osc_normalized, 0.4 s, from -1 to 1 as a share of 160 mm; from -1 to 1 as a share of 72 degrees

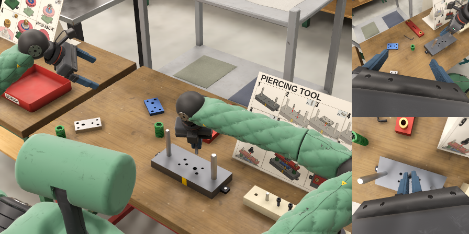R 696 106 101, 31 11 -94, 36 -93 1, 9. L 633 442 310, 60 -47 -65, -74 -64 -23, 110. Camera -406 -551 1149, 67 45 -59, 52 -85 -4

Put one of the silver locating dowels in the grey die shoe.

[-0.060, 0.199, -0.138, 0.000, 0.007, 0.019, 1.00, 0.000, -0.001, 0.000, 0.000, 0.000, 0.000, -1.00]
